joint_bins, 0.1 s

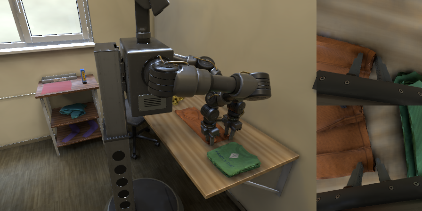R joints 84 6 -126 112 -53 -30 2, 396 -67 18, 16 10 -98, 16 -98 -8, 32. L joints 78 -19 -119 45 -68 8 -12, 532 -43 17, -1 7 -100, 16 -98 -7, 32. Torso joints 740. Base. Camera -108 -895 723, 21 87 -45, 97 -24 -1

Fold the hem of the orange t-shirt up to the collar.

128 128 127 128 129 128 128 74 128 128 128 127 128 129 127 74 128 128 128 128
